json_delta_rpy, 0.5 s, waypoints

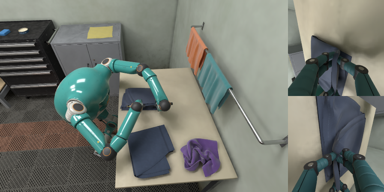R 418 50 847, -14 66 -74, -28 69 67, 0, tips 0 -7 145, 12 6 147, -12 6 146. L 543 100 844, -30 59 -75, 28 -69 -66, 0, tips 0 8 145, 12 -7 147, -12 -8 146. Base. Camera 684 -680 1802, -21 64 -74, 95 30 0

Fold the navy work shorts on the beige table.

{"right": {"position": {"x": 4.1, "y": -9.7, "z": -1.5}, "thumb": {"thumb_x": 0.0, "thumb_y": 20.5, "thumb_z": -11.5}, "index": {"index_x": 0.0, "index_y": -19.0, "index_z": -9.9}, "middle": {"middle_x": 0.0, "middle_y": -15.7, "middle_z": -7.7}}, "left": {"position": {"x": 0.3, "y": -1.5, "z": -1.6}, "thumb": {"thumb_x": 0.0, "thumb_y": -23.1, "thumb_z": -13.2}, "index": {"index_x": 0.0, "index_y": 19.8, "index_z": -9.6}, "middle": {"middle_x": 0.0, "middle_y": 17.2, "middle_z": -8.5}}}
